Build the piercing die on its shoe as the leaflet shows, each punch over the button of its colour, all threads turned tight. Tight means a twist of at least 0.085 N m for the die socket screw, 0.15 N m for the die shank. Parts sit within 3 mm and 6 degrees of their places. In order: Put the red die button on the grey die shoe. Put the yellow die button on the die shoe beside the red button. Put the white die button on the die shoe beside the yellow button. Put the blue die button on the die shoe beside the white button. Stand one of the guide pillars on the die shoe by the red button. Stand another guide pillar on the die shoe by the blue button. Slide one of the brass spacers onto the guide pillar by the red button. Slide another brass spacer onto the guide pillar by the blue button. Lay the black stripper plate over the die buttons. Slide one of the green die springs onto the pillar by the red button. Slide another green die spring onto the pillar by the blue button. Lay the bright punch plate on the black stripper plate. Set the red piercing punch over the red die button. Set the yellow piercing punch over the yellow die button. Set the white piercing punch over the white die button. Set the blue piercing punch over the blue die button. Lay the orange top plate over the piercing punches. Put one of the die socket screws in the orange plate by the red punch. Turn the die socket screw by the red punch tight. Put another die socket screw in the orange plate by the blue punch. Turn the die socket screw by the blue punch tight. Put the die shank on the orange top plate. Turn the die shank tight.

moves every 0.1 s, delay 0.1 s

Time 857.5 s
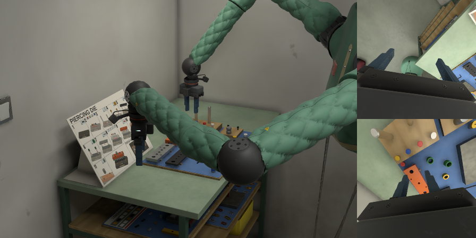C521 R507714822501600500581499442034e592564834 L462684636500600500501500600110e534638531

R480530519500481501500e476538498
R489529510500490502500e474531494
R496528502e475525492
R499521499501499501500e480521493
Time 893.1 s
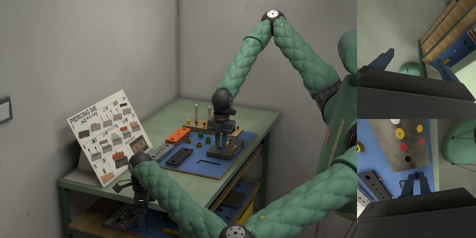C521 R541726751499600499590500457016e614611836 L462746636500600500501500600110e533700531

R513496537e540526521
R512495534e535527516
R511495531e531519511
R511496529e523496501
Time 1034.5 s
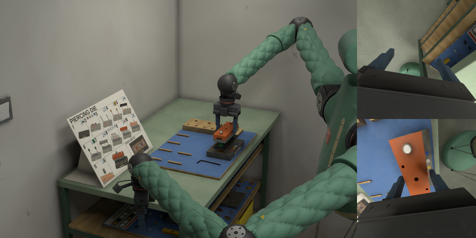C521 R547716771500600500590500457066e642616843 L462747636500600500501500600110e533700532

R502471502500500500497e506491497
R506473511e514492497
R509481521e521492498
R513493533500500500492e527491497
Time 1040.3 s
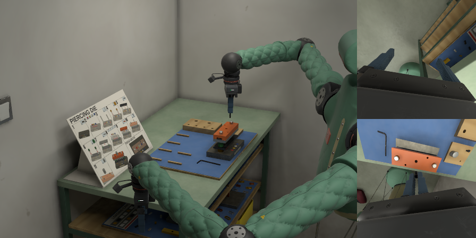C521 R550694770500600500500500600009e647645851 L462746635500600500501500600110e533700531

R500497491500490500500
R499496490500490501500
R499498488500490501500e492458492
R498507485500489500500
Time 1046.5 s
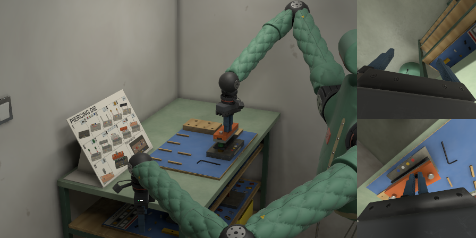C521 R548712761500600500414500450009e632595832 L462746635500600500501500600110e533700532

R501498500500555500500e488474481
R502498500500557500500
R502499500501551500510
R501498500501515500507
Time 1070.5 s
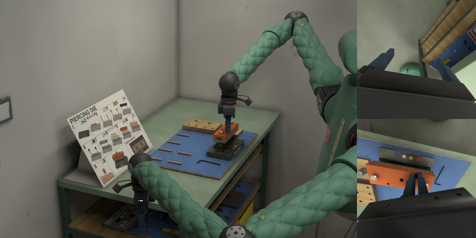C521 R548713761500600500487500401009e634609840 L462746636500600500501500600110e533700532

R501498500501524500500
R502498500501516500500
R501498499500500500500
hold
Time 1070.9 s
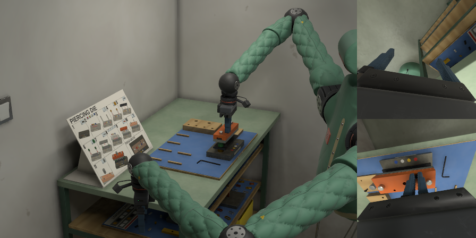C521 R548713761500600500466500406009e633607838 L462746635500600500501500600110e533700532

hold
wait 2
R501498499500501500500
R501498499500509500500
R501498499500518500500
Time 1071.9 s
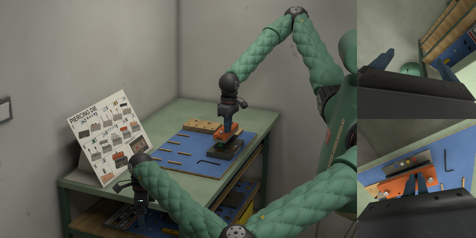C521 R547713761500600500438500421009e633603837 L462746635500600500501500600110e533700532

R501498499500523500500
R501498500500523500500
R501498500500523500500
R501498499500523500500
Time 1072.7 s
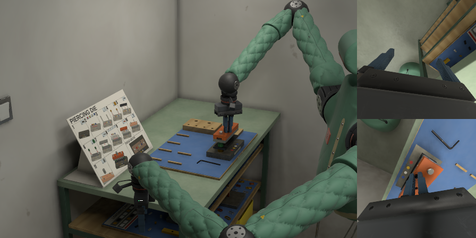C521 R548713761501600500402501478009e631595832 L462746635500600500501500600110e533700532

R501498499501523501500
R501498499500524501500
R501498500500523500500e491490492
R501498500500523500500
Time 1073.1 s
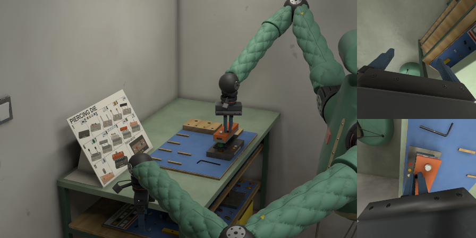C521 R548713761500600500401500512009e630591829 L462746635500600500501500600110e533700532

R501498499500523500500
R501498499500523500500
R501498500500520500500
R501498500501516500500
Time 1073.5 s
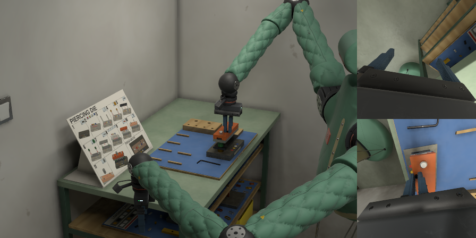C521 R547713761501600500410501544009e630586826 L462746635500600500501500600110e533700532

R501498500501509500500
hold
hold
R501498499500500501511
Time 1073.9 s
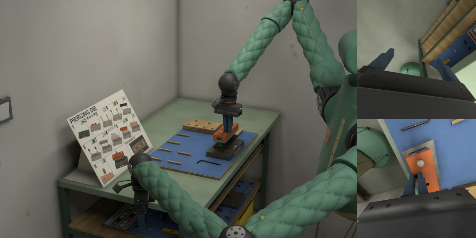C521 R548713761501600500415501553009e629585825 L462746635500600500501500600110e533700532

hold
hold
hold
hold
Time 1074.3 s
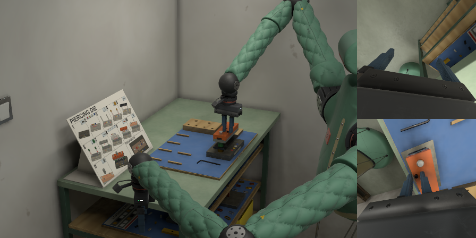C521 R547713761500600500415500553020e629585825 L462746636500600500501500600110e533700532

hold
R502494500
R502487500
R501476500
R501470502500498500500
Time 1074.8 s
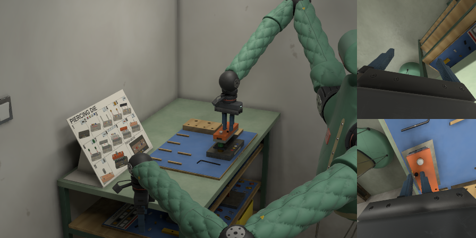C521 R548708761500600500415500553020e633584825 L462746636500600500501500600110e533700532

R503473512500486500500
R504483523500473500500
R504496532500462500500e520531522
R504504534501454500503
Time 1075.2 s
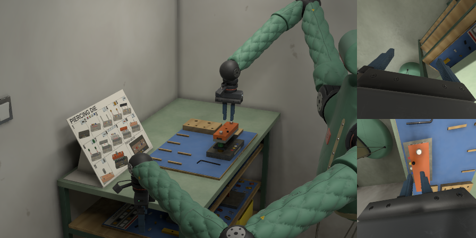C521 R549701770500600499402500521020e646591831 L462746636500600500501500600110e533700532

R504507533501451500500
R504507532501452500500
R505507532501452500500
R505507532501453500500e511520509
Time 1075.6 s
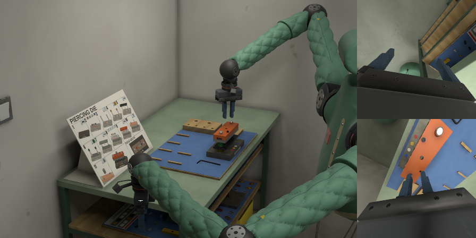C521 R550705784500600499412499452023e656604838 L462746635500600500501500600110e533700531

R504507533501452500500e509516507
R504507533501453500500e508515506
R504508533501453500500e508514506
R505508533501452500500
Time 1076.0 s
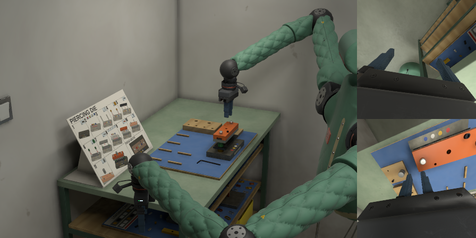C521 R551709798500600499463499407023e663608839 L462746635500600500501500600110e533700532

R505507533501451500503
R505506532501452500500
R504506532501452500500
R504507531501453500500
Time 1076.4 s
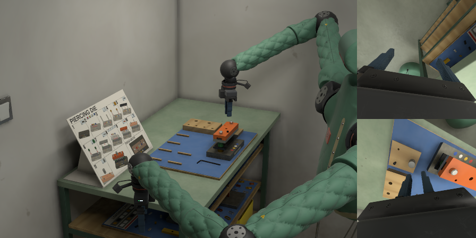C521 R553712811500600500525500403026e668610840 L462746635500600500501500600110e533700532

R504507532501453500500
R504510531501454500500
R504515528501457500500
R503521521500470500500
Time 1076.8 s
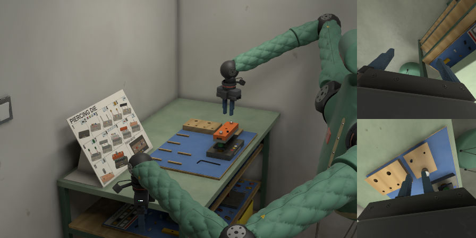C521 R554717825500600500581500441026e672614840 L462746635500600500501500600110e533700532

R502525511500487500500
R502523504
R501515500
R501507499
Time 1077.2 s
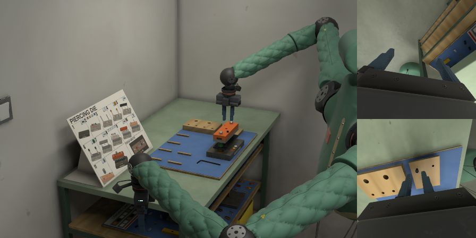C521 R555728829500600499591500458026e669618843 L462746636500600500501500600110e533700532

hold
hold
hold
hold
R502503499
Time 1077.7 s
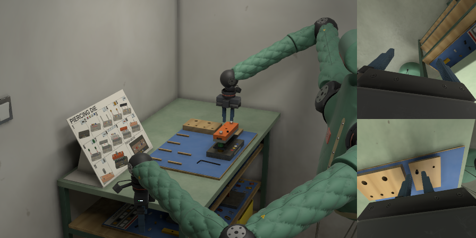C521 R555728829500600500590500457026e669619843 L462746635500600500501500600110e533700532

R503507499
R503510500
R502509500
R501505499
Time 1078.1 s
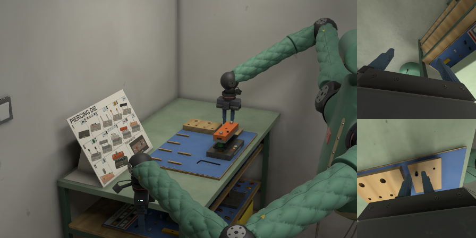C521 R556732829500600500590500457026e668620843 L462746635500600500501500600110e533700532

hold
hold
R501498499501500500474
hold
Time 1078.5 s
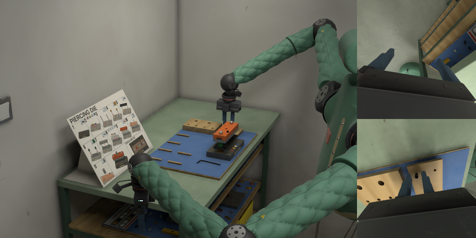C521 R556733829500600500590500457026e668620843 L462746635500600500501500600110e533700531

R501498499
hold
hold
hold
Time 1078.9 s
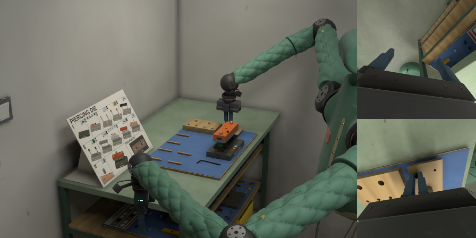C521 R556733829500600500590500457009e668620843 L462746635500600500501500600110e533700531

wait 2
R501493499
R501487499
R501476498
R501468496500498500500
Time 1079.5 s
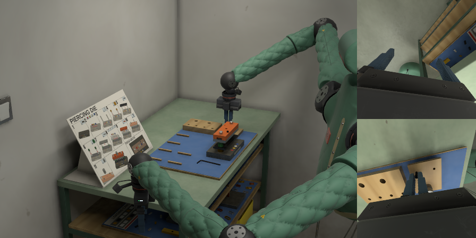C521 R556730829500600500590500457009e669619843 L462746636500600500501500600110e533700531

R499465487500486500500
R497467478500471500500
R495473470500459500500
R495479465500452500500
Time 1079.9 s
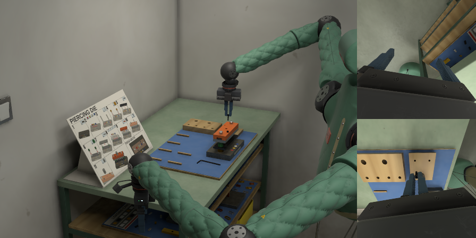C521 R554715821500600501600500493009e672617842 L462746635500600500501500600110e533700531

R494481463500448500500
R494482464500449500500
R494482462499448500500
R495482463500449500500
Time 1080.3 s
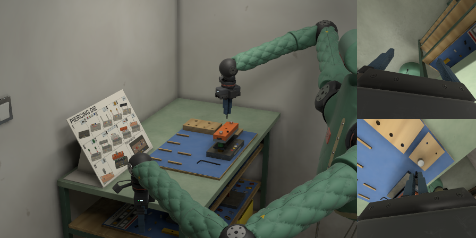C521 R551708806500600501577500564009e668624845 L462746636500600500501500600110e533700532

R495482463500448500500
R494481463500447500500
R495483463500449500500
R495486465500453500500
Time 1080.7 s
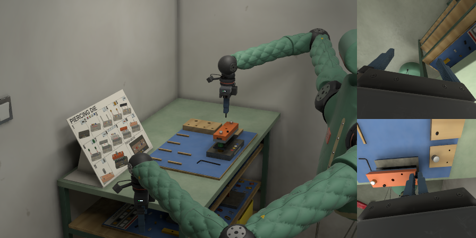C521 R548701790499600501510500599009e660636849 L462746635500600500501500600110e533700532

R496498471500466500500
R497510480500480500500
R500514489500491500500
R501511495
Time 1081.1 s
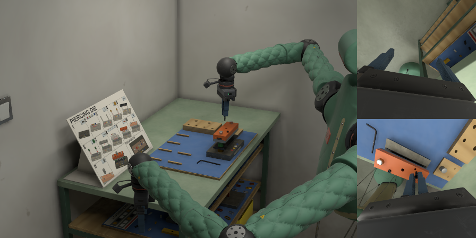C521 R546704781499600500475500597009e652646851 L462746636500600500501500600110e533700532

R502505498
hold
hold
hold
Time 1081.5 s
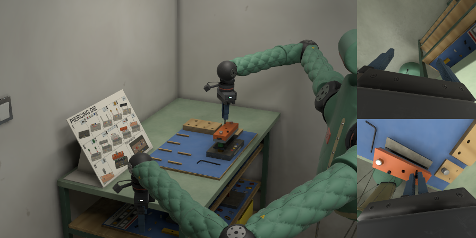C521 R546705781499600500475500597009e652646851 L462746635500600500501500600110e533700531

R501499500
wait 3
R501499499
R501501500
R501503500
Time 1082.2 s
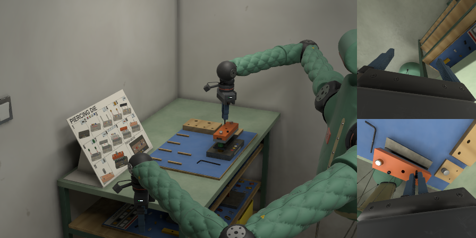C521 R546706781499600500475500597009e652646851 L462746635500600500501500600110e533700532

R501504500501500500500
R501504499
R501504499
R501504500
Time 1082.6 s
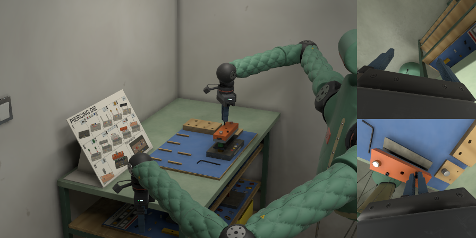C521 R546708781499600501475499597009e652647851 L462746635500600500501500600110e533700532

R501504500
R501504499
R501504499
R501504499
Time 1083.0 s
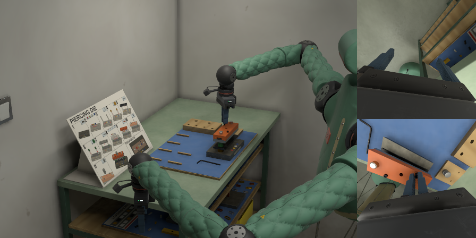C521 R546711781499600501475499597009e651647851 L462746635500600500501500600110e533700532

R502503499
R502502499
R501500500
hold
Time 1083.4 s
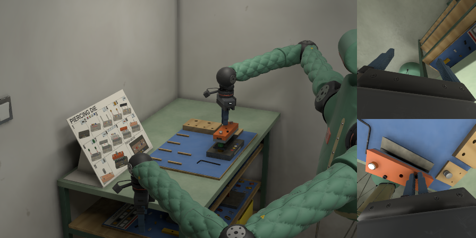C521 R546712781499600501475499597009e652647851 L462746635500600500501500600110e533700532

hold
R501500500500500500500
R501500500499504499500
R501500500499523500500
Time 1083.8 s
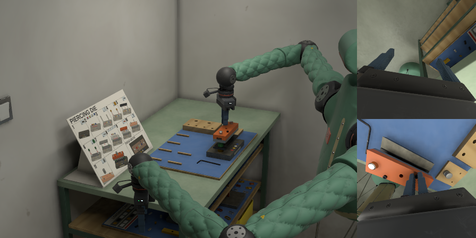C521 R546712781500600500477500597009e651647851 L462746635500600500501500600110e533700532

R501500500500543500500
R502499500501553500500
R502500500500556500500
R501500500500556500500
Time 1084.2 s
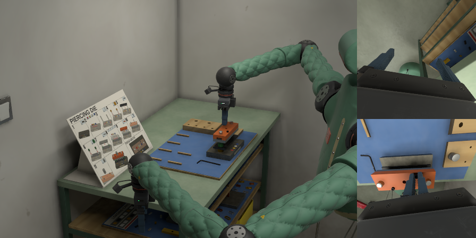C521 R546712781500600500537500593009e652647851 L462746635500600500501500600110e533700532

R501500500500556500500
R501500499500556500500
R501499499500555500500
R501499499500556500500
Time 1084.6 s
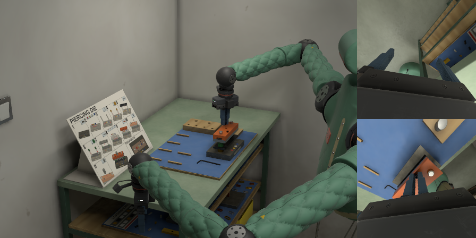C521 R546712782500600500596500528009e652646851 L462746636500600500501500600110e533700532

R501499499500557500500
R501498499500556500500e495512502
R501498499500556500500
R501498499500555500500
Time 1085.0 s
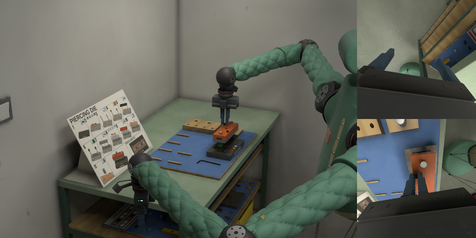C521 R546712782500600500586500448009e652646851 L462746635500600500501500600110e533700532

R501498499500556500500
R501498499500555501500
R501498499500556501500
R500498499500557500500
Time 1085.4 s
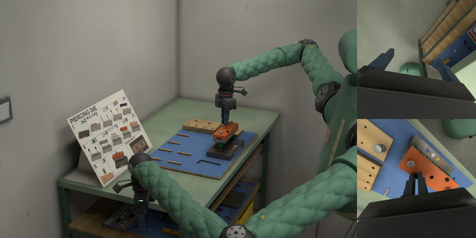C521 R546712781500600500520500402009e652645851 L462746635500600500501500600110e533700532

R500498500500556500500
R500498500500556501500
R501498500500556501500
R501498500500557501500
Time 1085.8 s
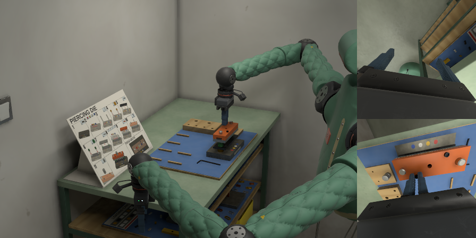C521 R546712781500600500443500418009e652645851 L462746635500600500501500600110e533700532

R501498500500557500500
R501498500500557500500e494514502
R501498500501555500500
R501498500501556500500
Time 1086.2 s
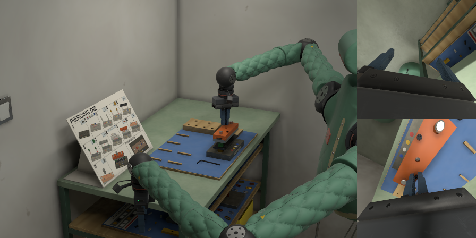C521 R546712781500600500401500485009e651645851 L462746635500600500501500600110e533700532

R501498500500557500500
R501498500500555501510
R501498500501523500507
R501498500501480500500
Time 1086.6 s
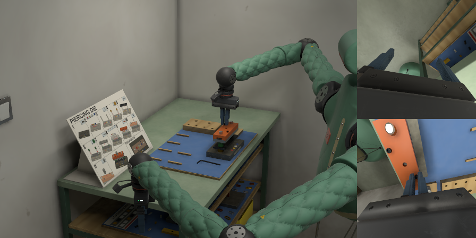C521 R546712781500600500412500548019e651645851 L462746635500600500501500600110e533700532

R501498500500454500500
R502498499500446500500
R502498499500445500500
R501498499500446500500
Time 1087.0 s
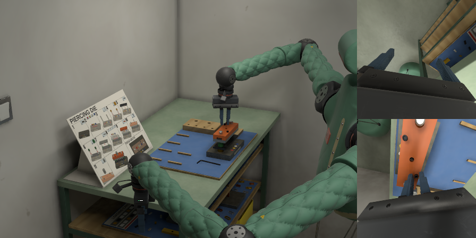C521 R546712781500600500403500478016e652645851 L462746636500600500501500600110e533700532

R501499499500445500500
R501499499500444500500
R501498499500445500500
R501498500500445501500
